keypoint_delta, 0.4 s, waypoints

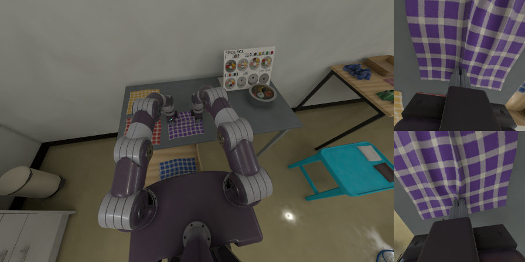R 6 772 566, 0 100 1, -17 -1 98, 2. L -174 771 543, 0 100 0, 17 0 -99, 5. Base. Head -10 58. Camera 1586, 0 85 53, 100 0 0

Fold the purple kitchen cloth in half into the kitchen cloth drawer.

R500501500499501505501501496 L500490496508500453491499551 B500500500
